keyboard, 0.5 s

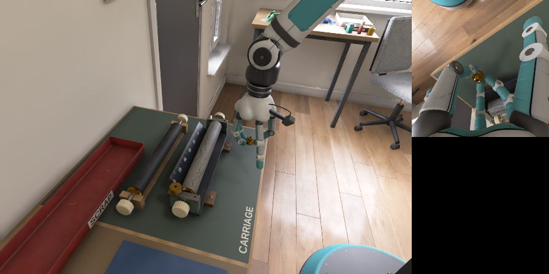R 142 446 566, 0 100 0, -98 0 21, 23, tips 0 -19 146, 103 -33 137, 11 15 146, -11 17 146, -103 -33 137. Base. Camera 495, 3 61 79, 100 -4 0

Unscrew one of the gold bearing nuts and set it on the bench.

> a1 r30 w15 i3 e10 j7 x3
